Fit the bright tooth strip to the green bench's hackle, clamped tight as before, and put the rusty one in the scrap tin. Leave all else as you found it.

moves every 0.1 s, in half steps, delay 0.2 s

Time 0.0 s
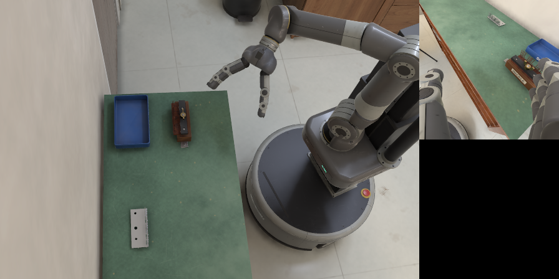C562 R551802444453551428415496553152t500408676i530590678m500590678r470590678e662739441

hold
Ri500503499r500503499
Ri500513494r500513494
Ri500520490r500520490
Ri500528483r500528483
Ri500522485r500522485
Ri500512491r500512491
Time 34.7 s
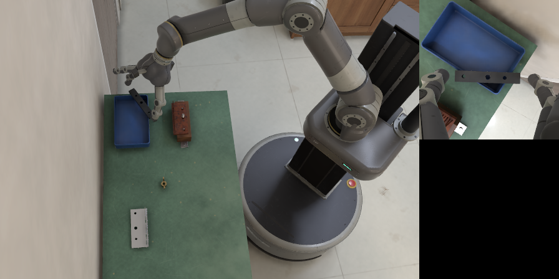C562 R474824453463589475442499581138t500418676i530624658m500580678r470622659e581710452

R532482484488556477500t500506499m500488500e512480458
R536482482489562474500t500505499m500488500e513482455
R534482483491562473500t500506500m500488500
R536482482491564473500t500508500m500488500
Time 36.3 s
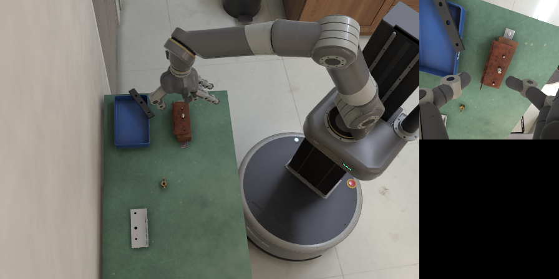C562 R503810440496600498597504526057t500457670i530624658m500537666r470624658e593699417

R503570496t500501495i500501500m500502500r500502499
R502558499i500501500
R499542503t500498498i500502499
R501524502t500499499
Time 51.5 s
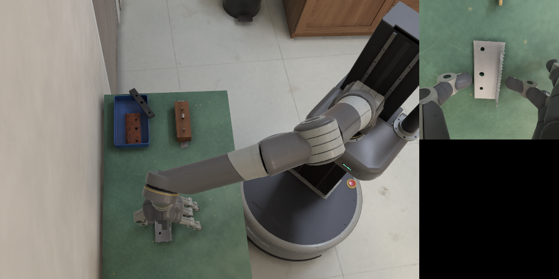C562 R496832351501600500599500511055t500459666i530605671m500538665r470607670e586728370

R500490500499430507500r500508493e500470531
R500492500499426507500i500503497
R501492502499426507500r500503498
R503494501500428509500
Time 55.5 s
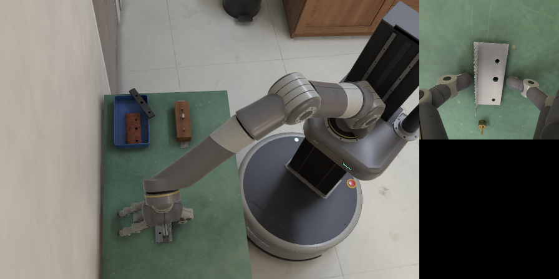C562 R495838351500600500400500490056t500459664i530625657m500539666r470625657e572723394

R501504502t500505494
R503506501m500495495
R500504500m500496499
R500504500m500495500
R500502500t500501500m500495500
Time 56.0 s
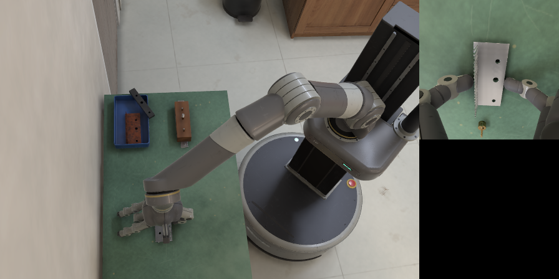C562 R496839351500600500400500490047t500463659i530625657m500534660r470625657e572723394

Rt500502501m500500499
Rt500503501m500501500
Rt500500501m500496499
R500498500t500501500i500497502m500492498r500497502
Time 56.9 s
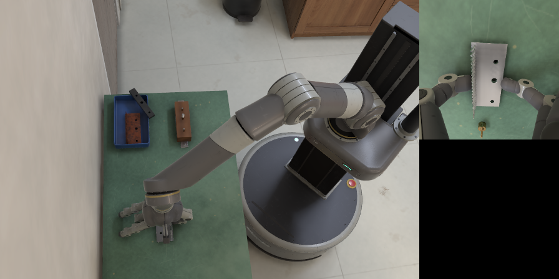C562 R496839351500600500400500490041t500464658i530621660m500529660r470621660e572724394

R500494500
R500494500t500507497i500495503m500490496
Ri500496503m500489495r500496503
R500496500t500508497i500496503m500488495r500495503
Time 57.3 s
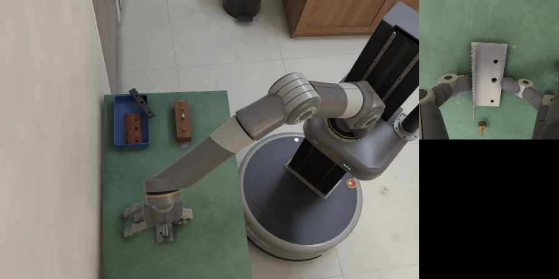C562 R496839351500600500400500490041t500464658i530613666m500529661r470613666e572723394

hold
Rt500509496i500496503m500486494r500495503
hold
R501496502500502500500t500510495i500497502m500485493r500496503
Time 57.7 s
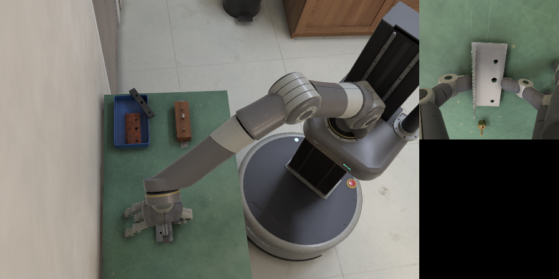C562 R495838351500600500400500490041t500464658i530609669m500529661r470608669e572723394

R504478507500508500500i500498501m500484493r500495503
R505460518500518500500
R505462540500542500500t500511495i500498501m500482492r500497502
R507472562499562498500t500512495i500496502r500496502
R509478571499572498500i500495502m500481491
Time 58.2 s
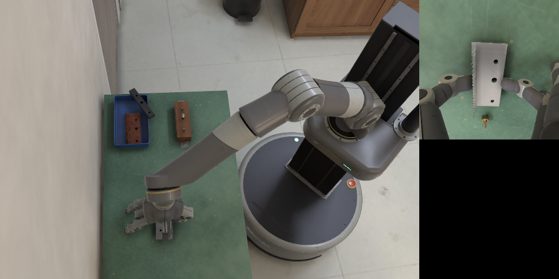C562 R496834353499600500400499497041t500465658i530606671m500529661r470604672e574720395

R510478573502574499500t500513495i500495502m500480491
R509478571502574499500t500513494i500494503m500479490r500496501
R509478571500574500500
R510478573500574500500i500495502r500497502
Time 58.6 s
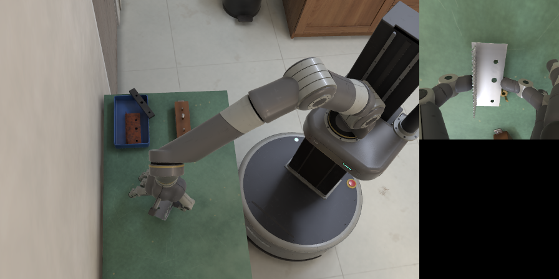C562 R498829368500600500412500548041t500465659i530601673m500529661r470600674e580713398

R509478571501574497500
R509480571501574497500
R508480572502572499500
R510480573502572499500
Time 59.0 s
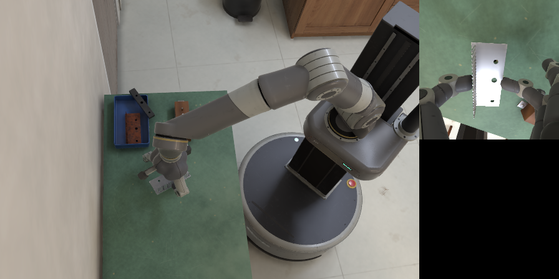C562 R500824384500600500453500588041t500465659i530595676m500529661r470597676e585708401

R509478571500574500500
R509480571502574499500
R509480571502574499500e511490512
R509478571502574499500
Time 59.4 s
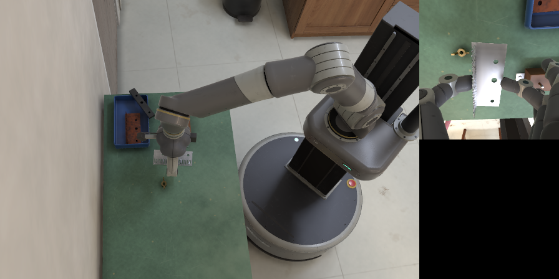C562 R502820400500600500509500600041t500465659i530595676m500529661r470596676e589704404

R510478573502574499500
R509480571502572499500
R509480571503574501500
R509478571501574502500
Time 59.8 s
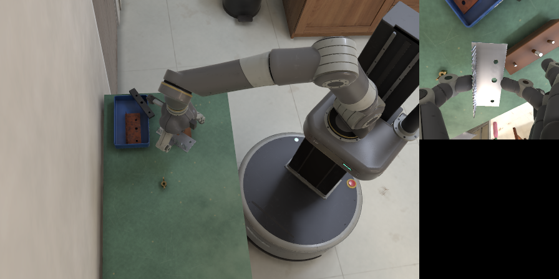C562 R504816416501600500562499578041t500465659i530595676m500529661r470596676e591702406

R510482569500572500500
R507504562502562499500
R505530549502548499500
R503542528502528499500
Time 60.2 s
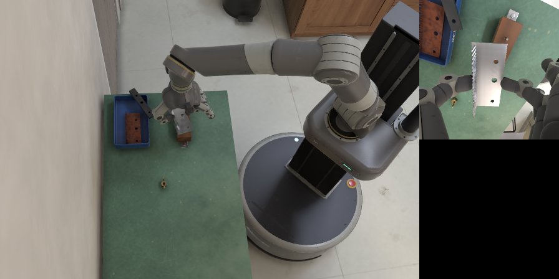C562 R506812432500600500595500532041t500465659i530595676m500529661r470596676e592701407

R502542508
R502528499
hold
R501500502
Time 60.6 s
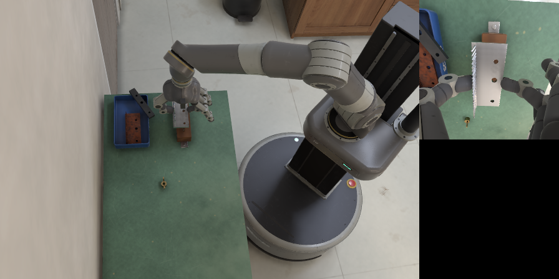C562 R507820439501600501600499508041t500465659i530595676m500529661r470596676e587705405

hold
hold
hold
hold
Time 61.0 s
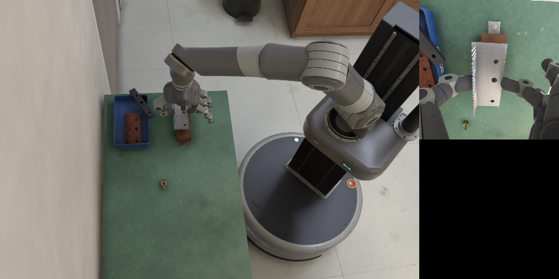C562 R507822439501600501600499509041t500465659i530595676m500529661r470596676e586706405

R499500498
R499502498
R499504498
R500506500
R500508500
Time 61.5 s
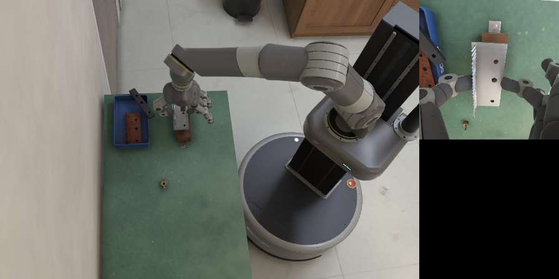C562 R507822439501600501600499509041t500465659i530595676m500529661r470596676e586706405

R500508500
R500508500
R500508500
R500508500
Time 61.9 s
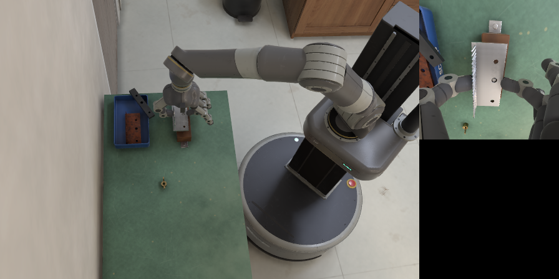C562 R507824439501600501600499509041t500465659i530595676m500529661r470596676e585707405

R500508500
R502510499
R502510499
R500510500
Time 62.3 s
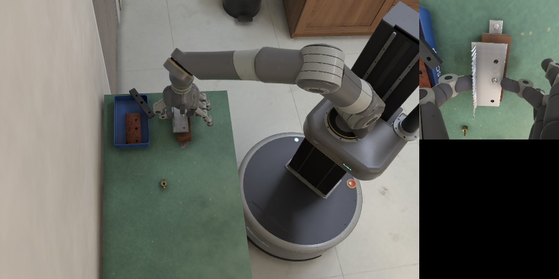C562 R506826439501600501600499509041t500465659i530595676m500529661r470596676e584707404

R501508502
R501508502e497500508
R500508500
hold
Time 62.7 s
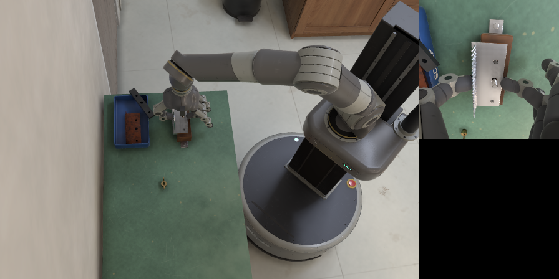C562 R507829439501600501600499509041t500465659i530595676m500529661r470596676e583708404

R502500499
R500498500
R500498500t500514493m500480491
hold
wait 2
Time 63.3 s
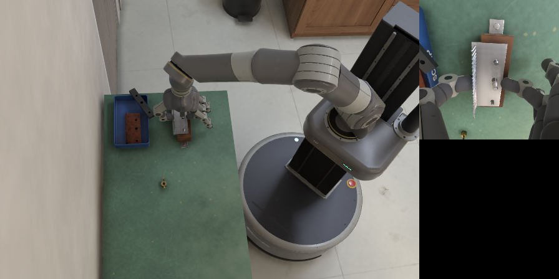C562 R506830439501600501600499509041t500465659i530595676m500529661r470596676e583708405

hold
Rt500507497m500489496
R502496499t500499500m500499500
R502494499t500499502m500501500
R500492500t500497505m500503500
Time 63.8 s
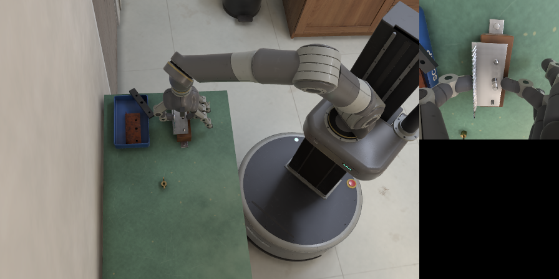C562 R507830439501600501600499509041t500465658i530595676m500529661r470596676e583708405

R500494500t500496507m500505500
R500492500t500492512i500509496m500512509r500508496
R500474500t500488512i500516492m500514515r500517491
R500454500t500480510i500517491m500523515r500521487
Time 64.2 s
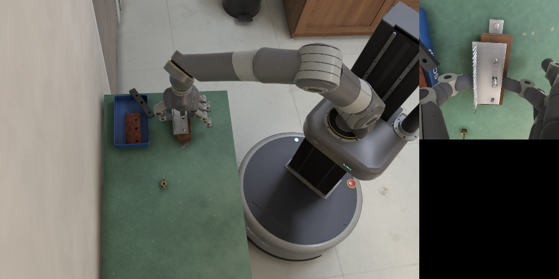C562 R507829439501600501600499509048t500461664i530595676m500532662r470596676e583708405

R500440500498498501500t500475505i500516489m500522508r500517488
R496436502498492501500t500472502i500514489m500527503
R484448508498472505500t500473500i500511491m500528500r500509493
R475468513496452509500t500477500m500524500r500505496
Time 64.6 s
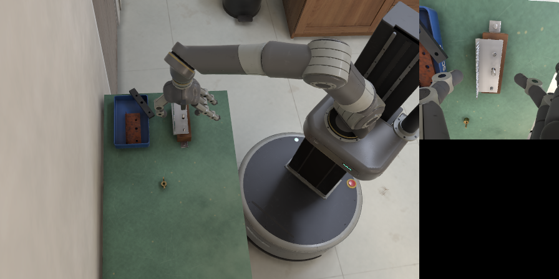C562 R506818439500600500599500510098t500438677i530615665m500559678r470616664e587705406

R468488516495440512500t500489500i500504497r500505495
R464504518494434514500t500494499
R463510516495434516500t500496499
R464512518497434517500t500497499
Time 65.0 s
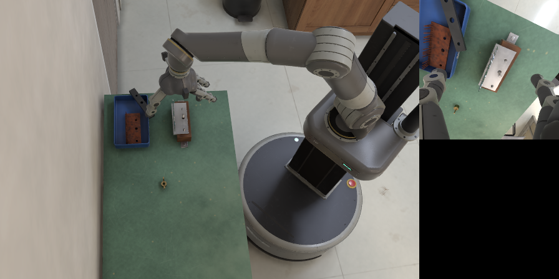C562 R501812441494600496588507547150t500413677i530624657m500586678r470623659e589702412

R466512517498434519500
R466512517501434520500
R464510518502434521500
R463512516503436523500
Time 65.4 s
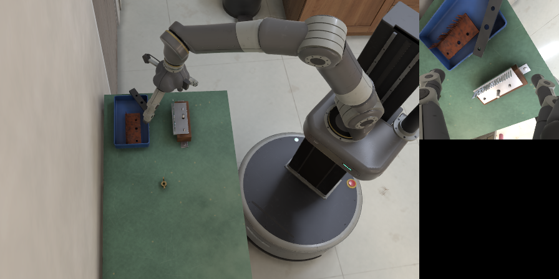C562 R492815445485598489552517584152t500411676i530625657m500587678r470624657e586703421

R466512517506436524500
R466512517508436525500
R464510518509438527500
R464512518509438527500
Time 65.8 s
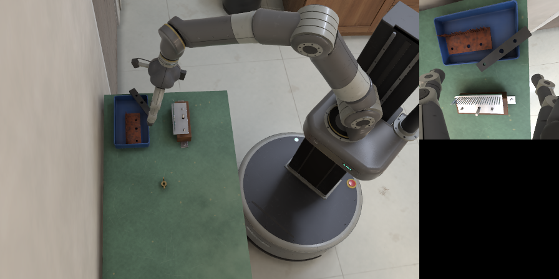C562 R484817449476595482501518598152t500410676i530625657m500587678r470624657e583705430

R468512516511440526500
R470512515511446526500e492514551
R479522511507462519500
R488530508504480512500
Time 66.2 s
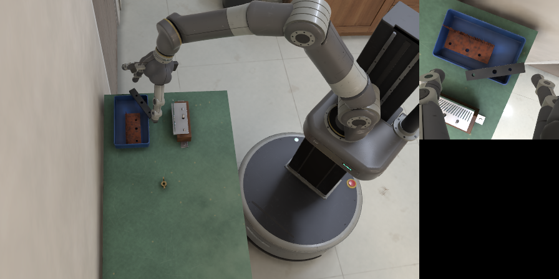C562 R476820452467592477453506588152t500410676i530625657m500587678r470624657e580707439

R496522500
hold
R503498501500500500500
R501498502
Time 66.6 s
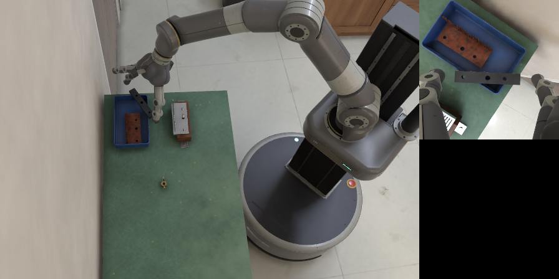C562 R474825453464590474441500581152t500410676i530625657m500587678r470624657e578710446

hold
R500502500t500505500m500497500
R500512500t500506500m500496500
R500524500m500496500
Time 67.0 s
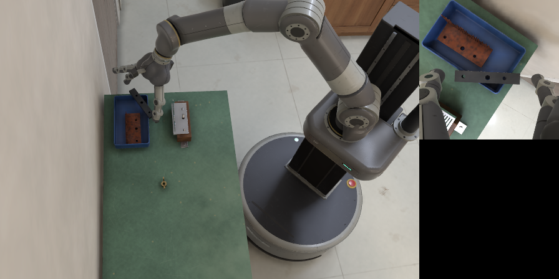C562 R474824454465590474441500581152t500411676i530625657m500587678r470624657e578710446

R500526500t500504500m500496500
R502520499m500496500
R502512499t500503500
Rm500497500
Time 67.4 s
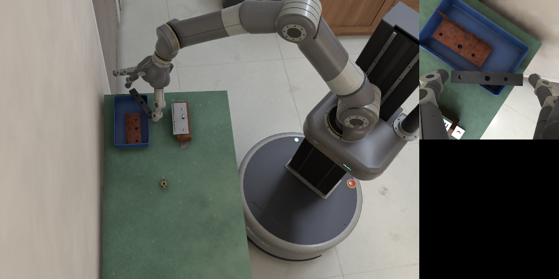C562 R474829454465590474441500581140t500417676i530625657m500581679r470624657e577712447

Rt500503500m500497500
Rt500503500m500497500
Rt500503499m500497499
Rt500503499m500497499
Rt500499500m500497500
Rt500497500m500495500
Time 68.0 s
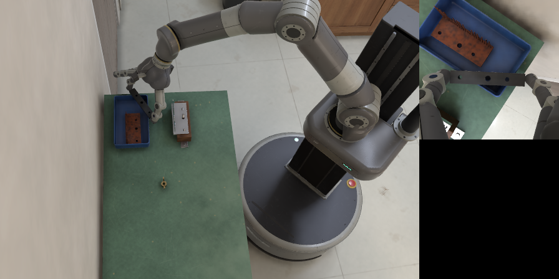C562 R474830454465590474441500581129t500422676i530625657m500574678r470624657e576712447

Rm500495500
Rt500501500m500499500
Rt500506501i500498502m500495501r500498502
Rt500511502i500493506m500489502r500495505
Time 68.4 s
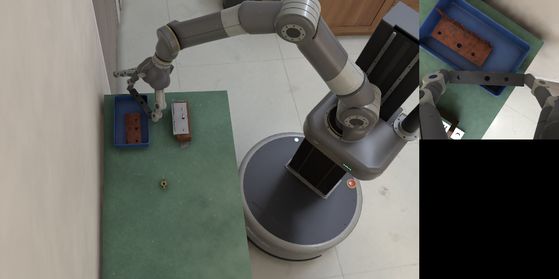C562 R474830454465590474441500581127t500420676i530625657m500570678r470624657e576712447

Rt500512502i500493506m500484502r500493506
Ri500492506r500492506
R500496500t500512501i500492506m500483501r500492506
R502480499500502500500i500492506r500492506
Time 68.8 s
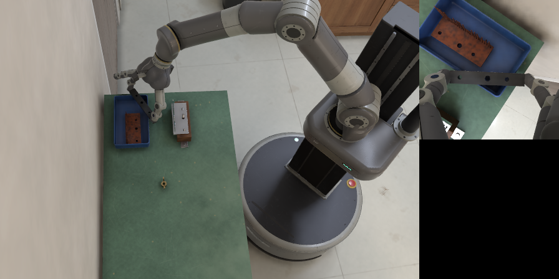C562 R474830454464590474441500581123t500423676i530619662m500569679r470619662e576712447

R505462497i500492505r500492505
R522450491500508500500i500492505m500484501r500492505
R542448485501518497500t500511502i500492505r500492505
R562456475501526497500i500492505r500492505
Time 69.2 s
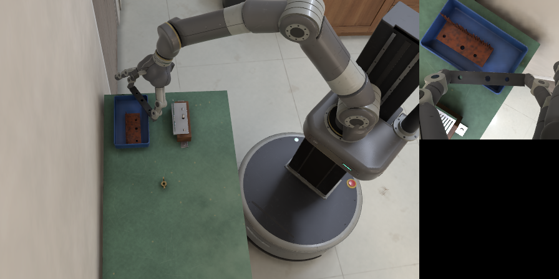C562 R475825453464590475442500582123t500424676i530609669m500570678r470609669e578710446

R574466469502530499500i500492504m500483501r500492505
R578470469502532499500
R578470469502534499500
R578472469500534500500i500496501r500499500
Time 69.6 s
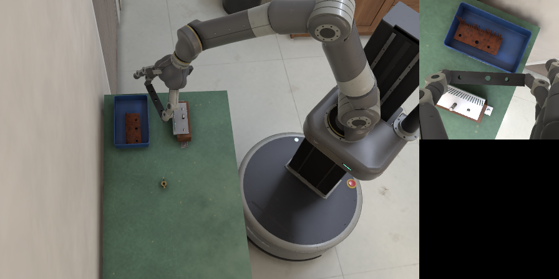C562 R489816448460590483461500592123t500424676i530599674m500570678r470600674e592699437

R576478468500532500500
R562504475500524500500
R542532481500518500500r500498501
R521544492
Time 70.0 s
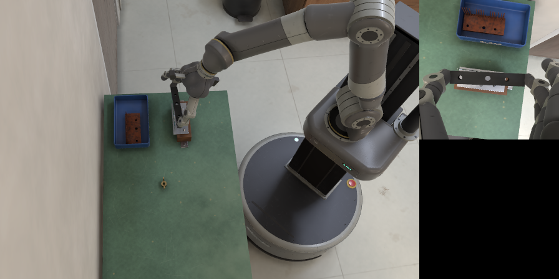C562 R505811441456590494485499599123t500424676i530594676m500570678r470598675e611690429

R508538498
R503524501500500500500
R500508500
R499502498
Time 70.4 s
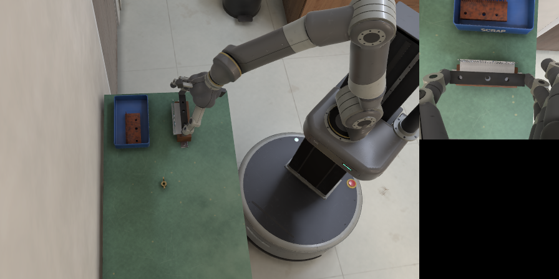C562 R510819440456590496491499600123t500424676i530594676m500570678r470596676e612690428

hold
hold
hold
hold
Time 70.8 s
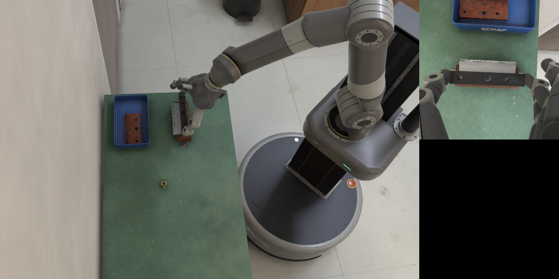C562 R509820440456590496491499600123t500424676i530594676m500570678r470596676e611690428

R500502500
R500506500501500502500
R502508499
R502510499501502502500
R500510500
R500510500
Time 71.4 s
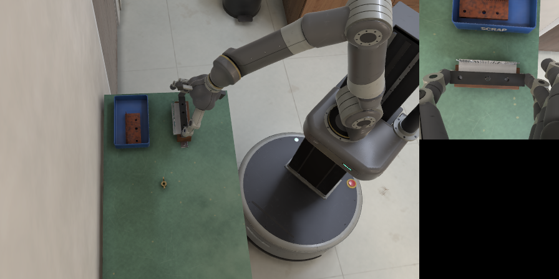C562 R509821439455589497491499600123t500424676i530594676m500570678r470596676e610691428

R501510502
R502510499
R502510499
R501508502
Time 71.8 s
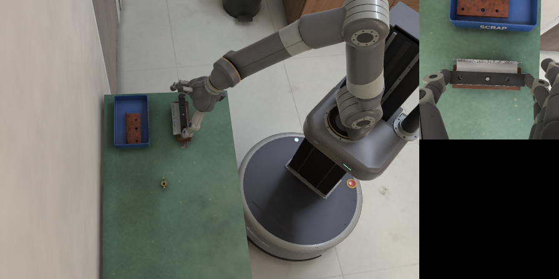C562 R509824440455589498491498600123t500424676i530594676m500570678r470596676e608691429

R500508500
R500510500
R500508500
hold
